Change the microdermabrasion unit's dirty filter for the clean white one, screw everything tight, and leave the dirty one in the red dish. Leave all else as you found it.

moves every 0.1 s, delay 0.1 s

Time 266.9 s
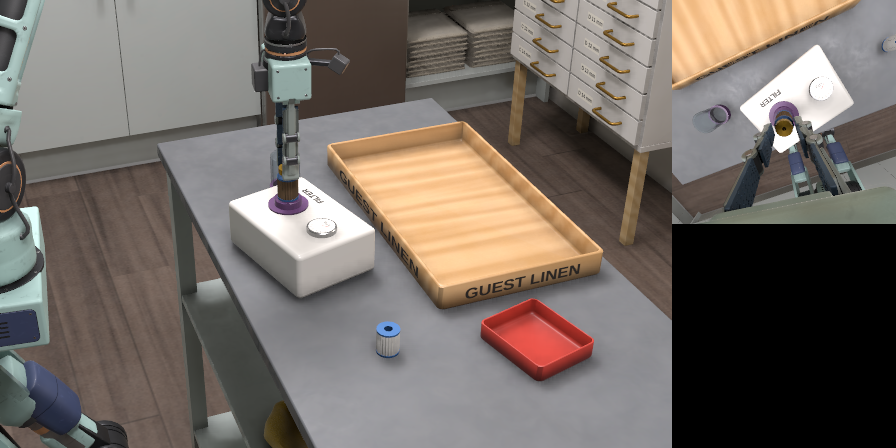C532 R482701624500600500522500402032e398607617

hold
hold
hold
R500500500500487500500
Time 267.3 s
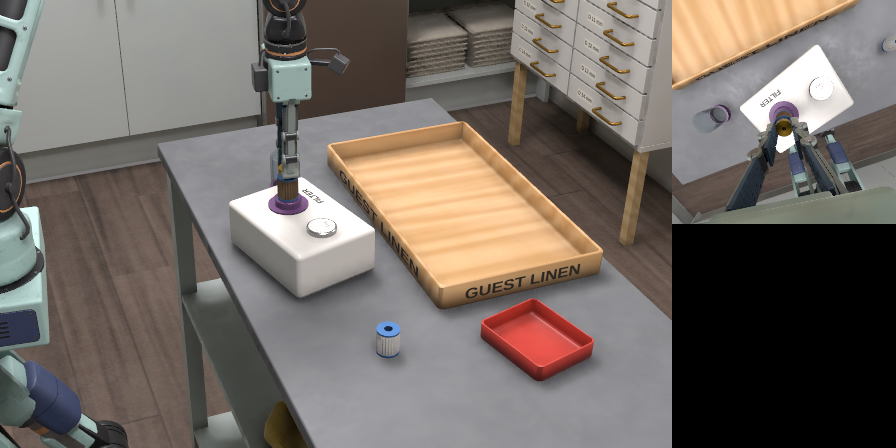C532 R482701624500600500522500402025e398607617

R500500500500465500500
R500500500500450500500
R500500500500446500500
R500500500501445501500
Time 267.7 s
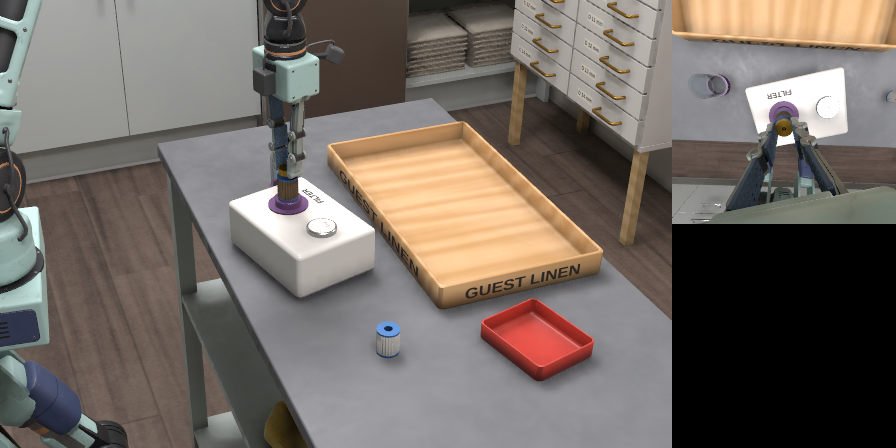C532 R482701624500600500570500429025e399605613

R500500500501445501500
R500500500501445501500
R500500500501445501500
R500500500500445501500
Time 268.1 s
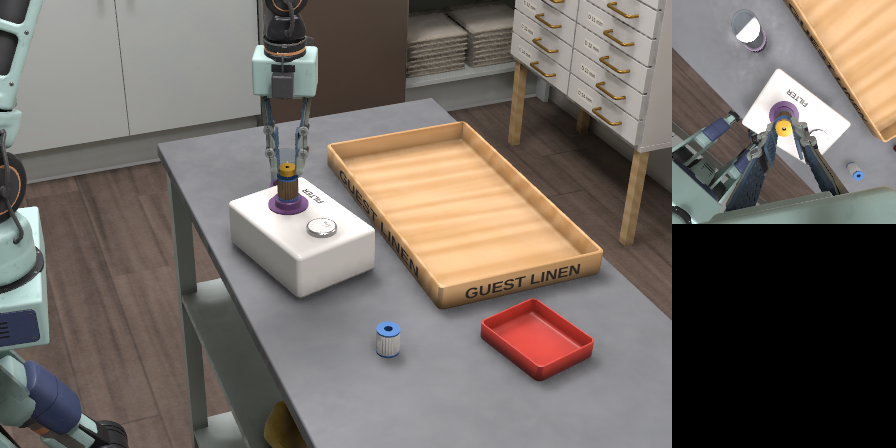C532 R482701624501600500599499516025e401603605

R500500500500445501500e503498493
R500500500501445501500
R500500500500446501500
R500500500500444501500
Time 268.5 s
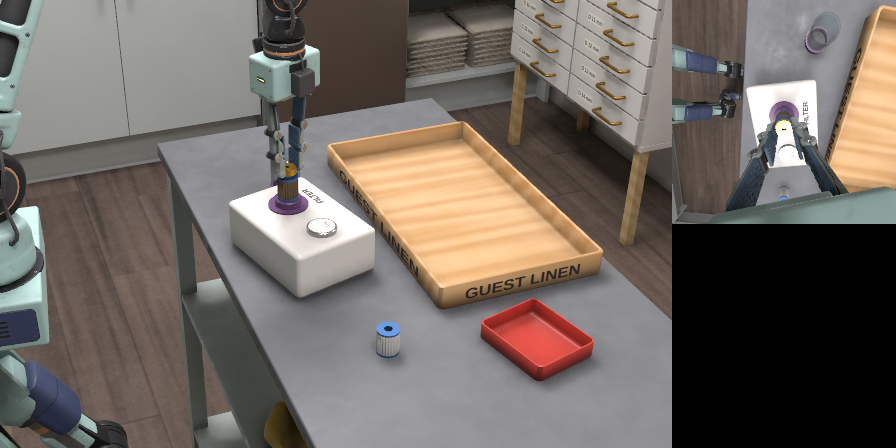C532 R482701624501600500564499577025e402602602

R500500500500444501500
R500500500500445501500
R500501499500445501500
R500501499500444501500
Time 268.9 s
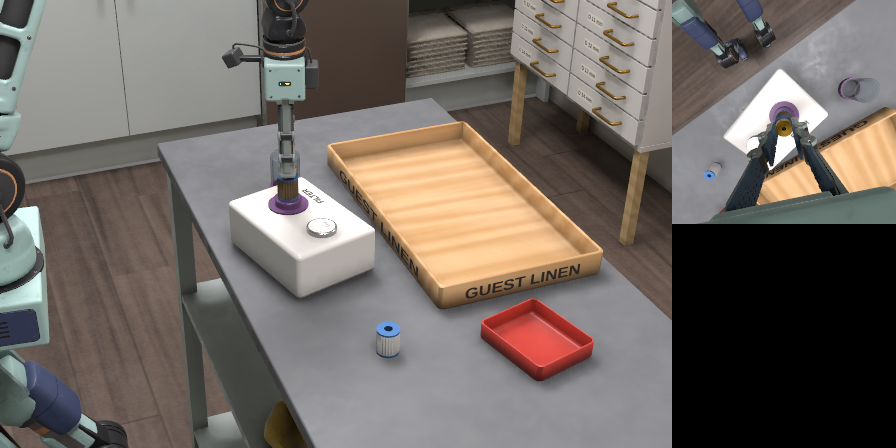C532 R482701624501600500486500599025e403601598

R500501500500444501500
R500501500500445501500e503500497
R500501500500445501500
R500501500500445501500
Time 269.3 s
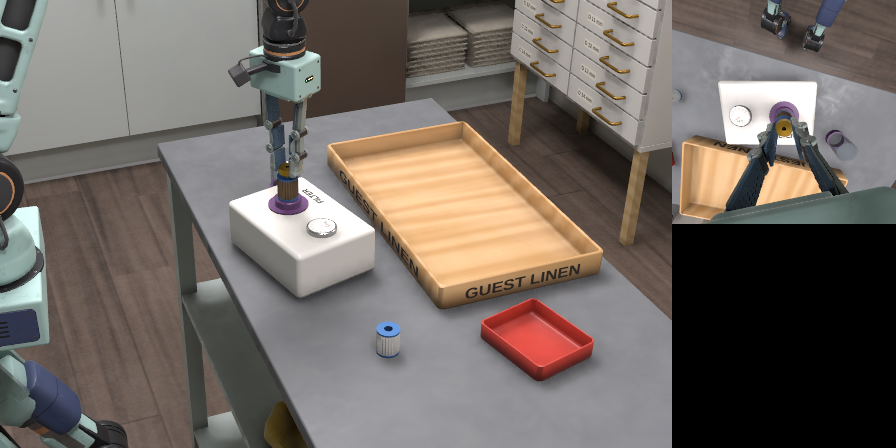C532 R482701624501600500411501546025e405601595

R500501500500445501500
R500501500500445501500
R500501500500445501500
R500501500500444501500
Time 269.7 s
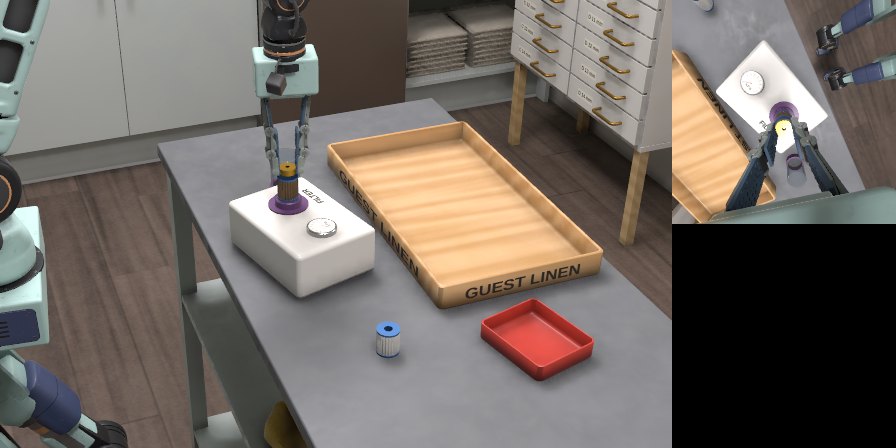C532 R482701624501600500403501475025e406600593

R500501500500444501500
R500501500500444501500
R500501500500445501500
R500501500500446501500e504501498
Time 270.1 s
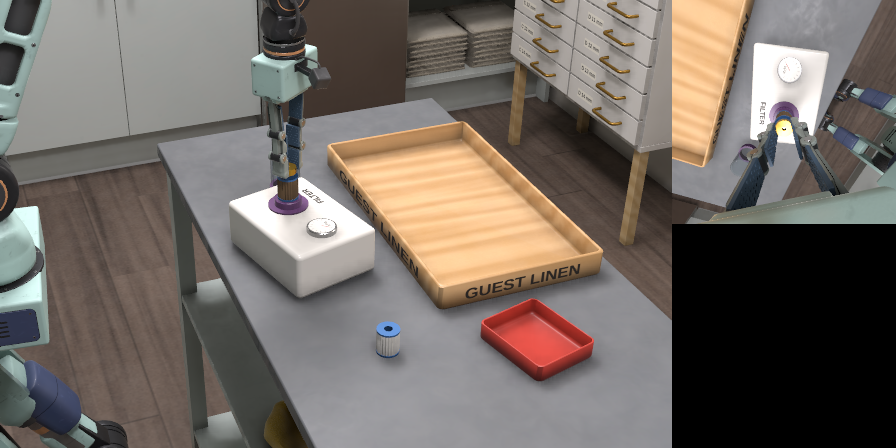C532 R482701624501600500455501411025e407600590

R500501500500446501500
R500501500500458501500
R500501500500480501500
R500501500500495501500
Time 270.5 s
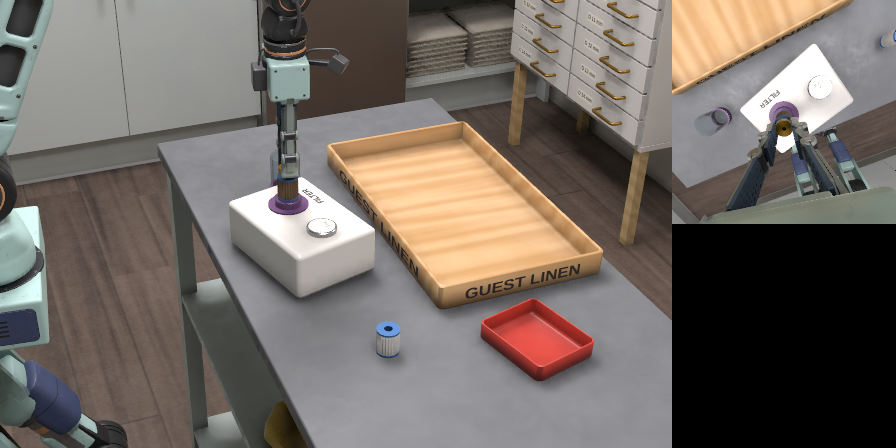C532 R482701624501600500521500402025e408600588

hold
hold
R500501500500501500513
hold
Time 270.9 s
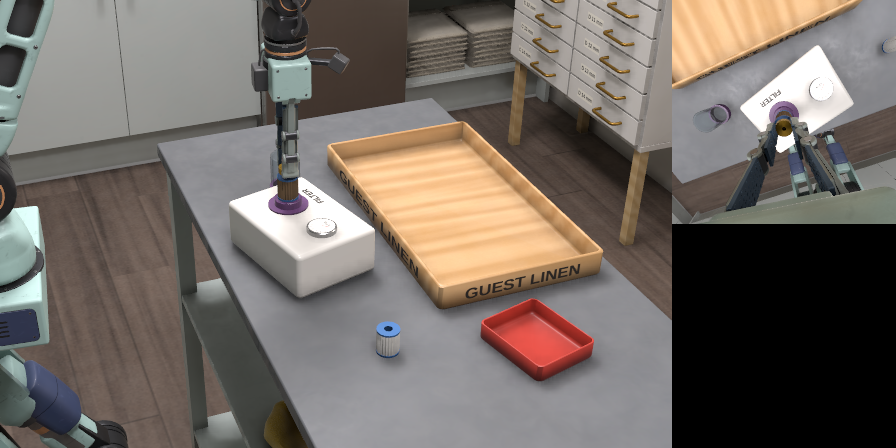C532 R482701624500600500523500403027e408600588

hold
hold
R500500500500512500500
R500500500500534500500
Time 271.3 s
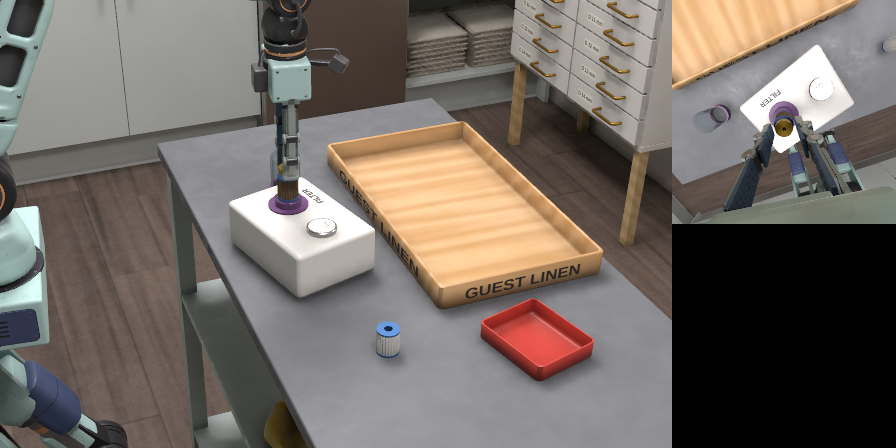C532 R482701624500600500516500401038e408600588

R500500500499550500500
R500499500499556500500
R500500500500555500500
R500500500500554500500
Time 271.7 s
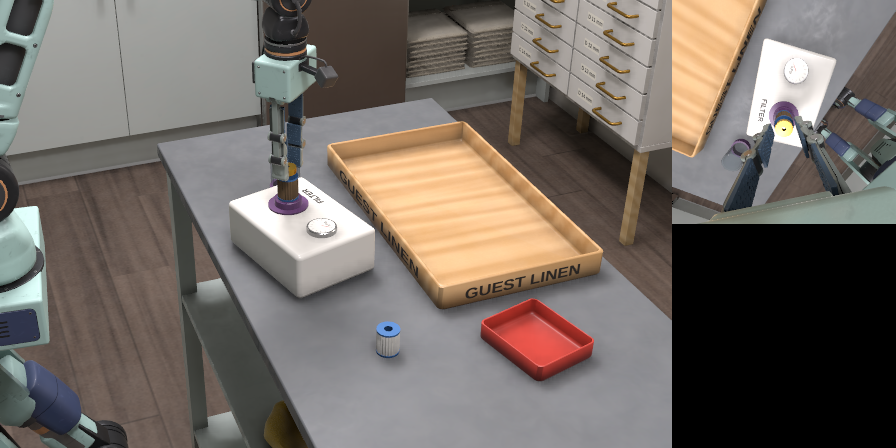C532 R482701624500600500449500414038e407600590

R500500500499556500500
R500500500499555500500
R499500500500555500500e495501509
R500500500500555499500
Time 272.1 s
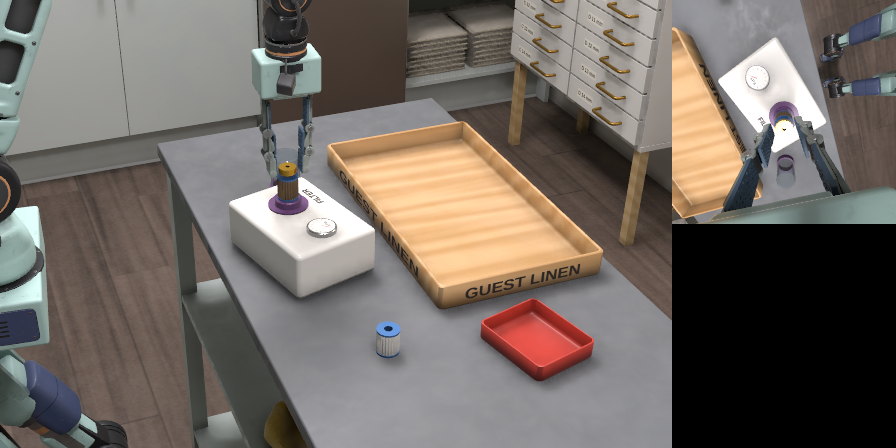C532 R482701624500600500402500481038e407601592

R500500501499555500500
R500500500499555500500
R500500500500554500500
R499500500500555500500
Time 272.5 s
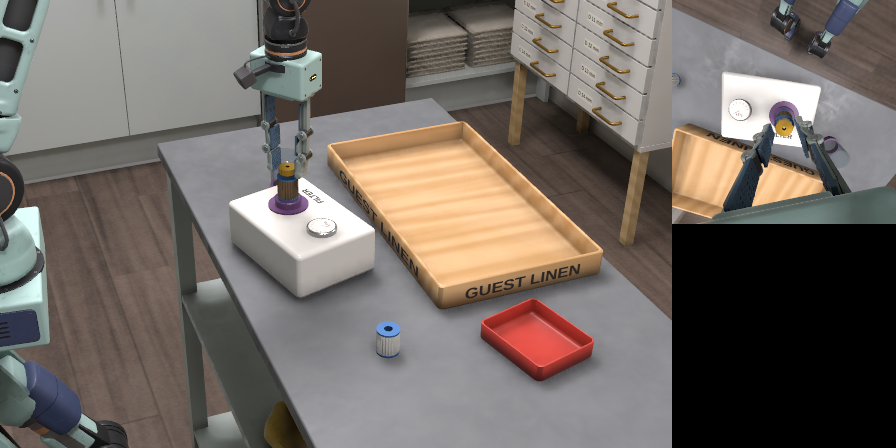C532 R482701624500600500420500560038e405601596

R500500499499555500500
R500500500499555500500
R500500500500555499500
R500500500500555499500
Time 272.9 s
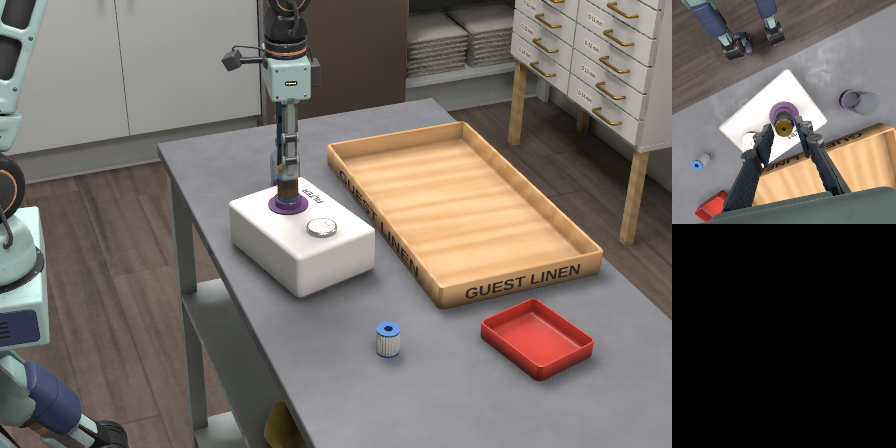C532 R482701624500600500502500600038e403601599

R500500500500554500500
R500500500499556500500e497502511
R500500500499555500500
R500500500500555499500
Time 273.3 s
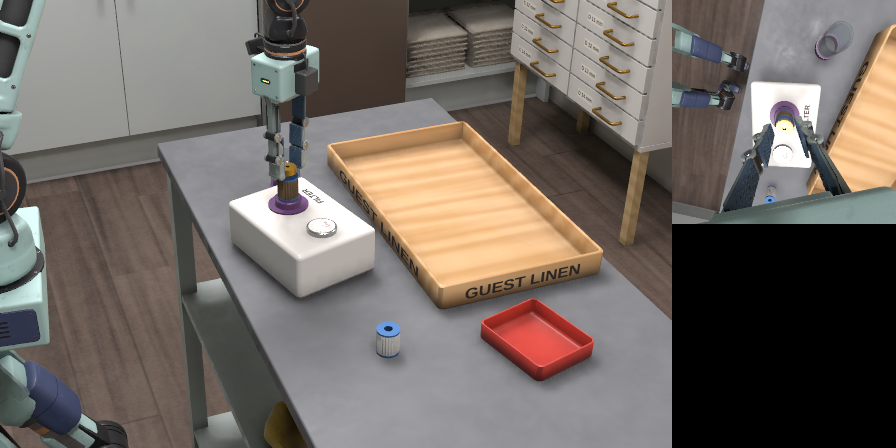C532 R482701624500600500568500573038e403602602

R501500500500555499500
R500500500500554500500
R500500501500555500500e496504513
R500500500499554500500
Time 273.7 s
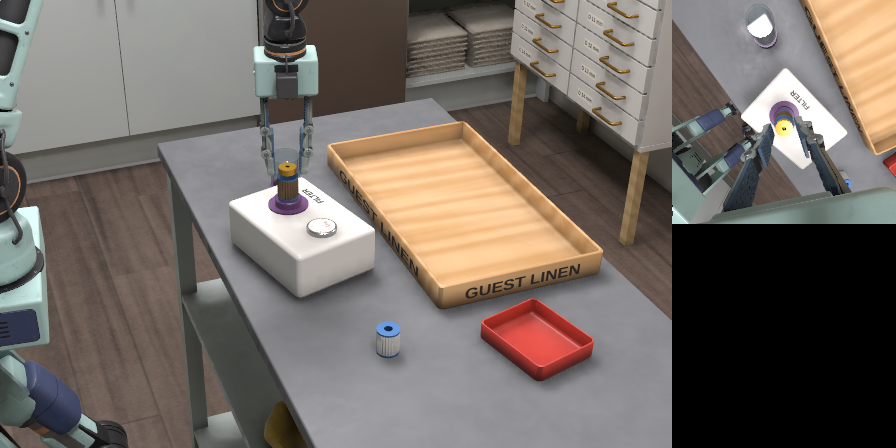C532 R482701624500600500600500499038e401603606

R500500500499555500500
R500500500500554499500
R500500500500554499500
R500500500500556500500e495508519
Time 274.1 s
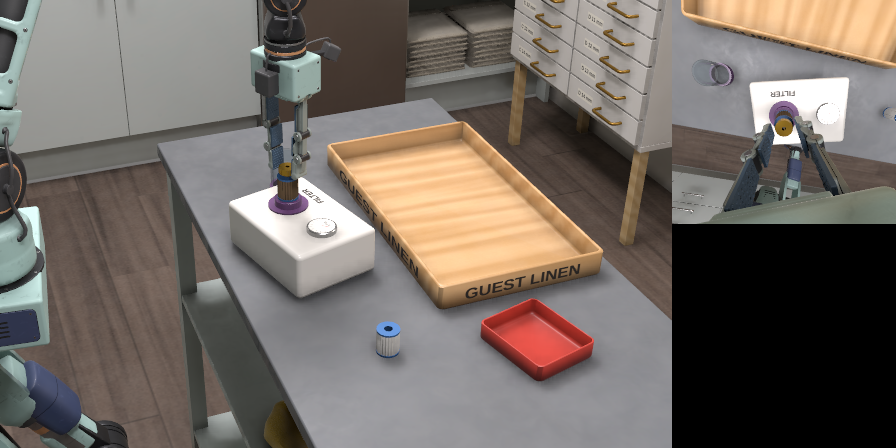C532 R482701624500600500566500425038e399604611

R500500500500542500500
R500500501500519500500e497505511
R500499500500505500500
hold
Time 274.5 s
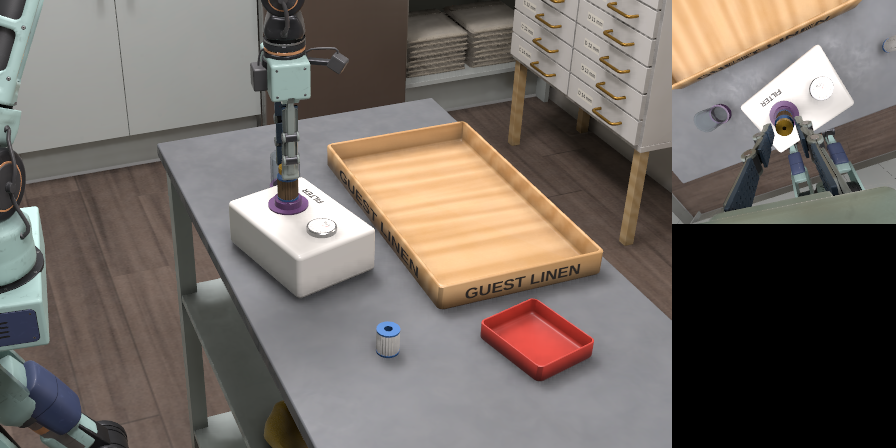C532 R482701624500600501522501403038e398607618

hold
R500500499500500500462
hold
hold
hold
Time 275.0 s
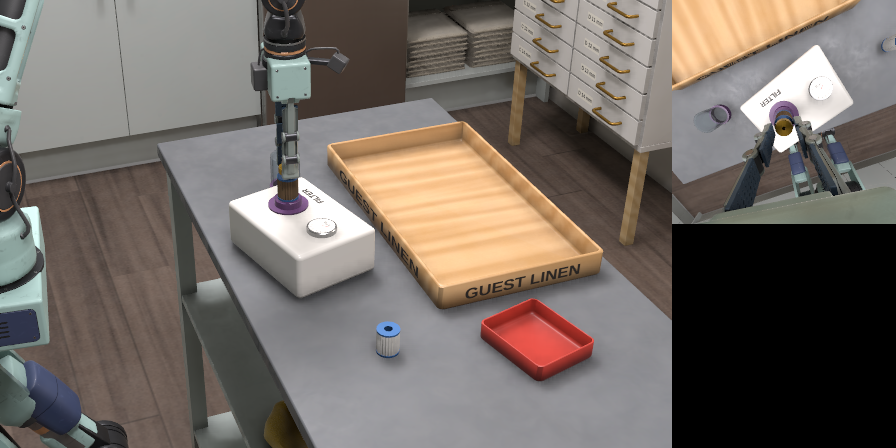C532 R482701624500600501522500402030e398607618

hold
hold
R500501500500492500500
R500500500500478500500
